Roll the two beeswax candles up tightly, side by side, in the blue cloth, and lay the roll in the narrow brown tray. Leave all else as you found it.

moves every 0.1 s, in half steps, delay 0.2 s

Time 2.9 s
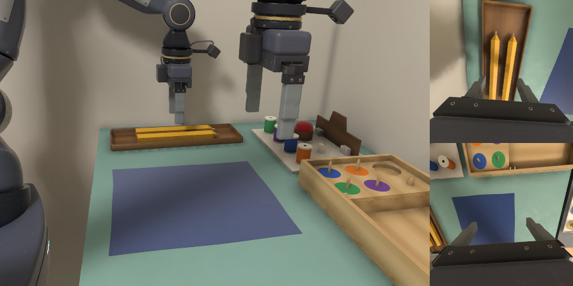C522 R520542373500600500525500403110e463478320 L480568454499600500527500404069e411475438

hold
L499498497
hold
L498496495
hold
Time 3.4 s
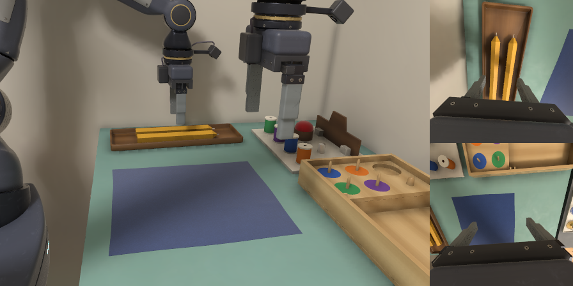C522 R520542373500600500525500403110e463478320 L481568454500600500527500404069e412475438

hold
hold
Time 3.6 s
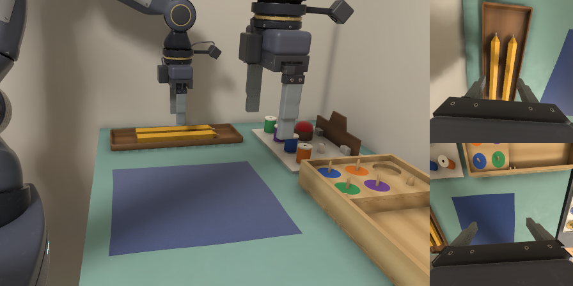C522 R520542373500600500525500403110e463478320 L481568454500600500527500404069e412475438

L498520499
L499542502
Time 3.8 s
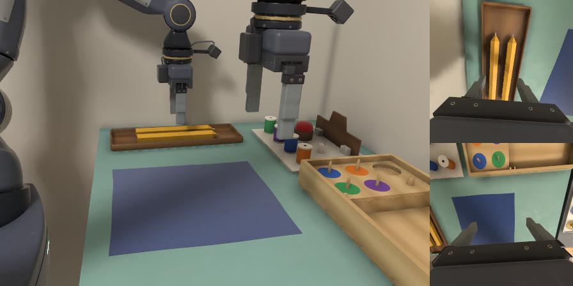C522 R520542373500600500525500403110e463478320 L481568454500600500527500404069e412475438

L499548502
L499536502501498498496
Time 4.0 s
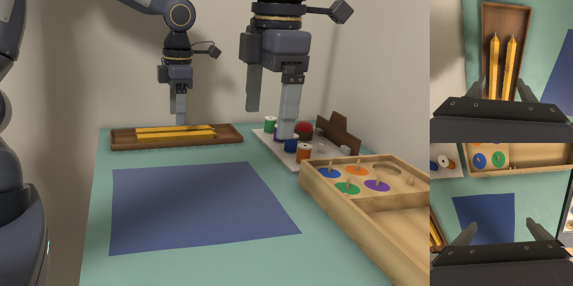C522 R520542373500600500525500403110e463478320 L481569454500600500527500404069e412475438

L498524499
L499514497
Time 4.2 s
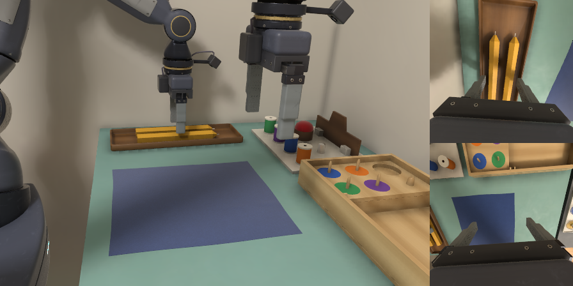C522 R520542373500600500525500403110e463478320 L481575454500600500527500404069e414476439

hold
L498500499500500500496
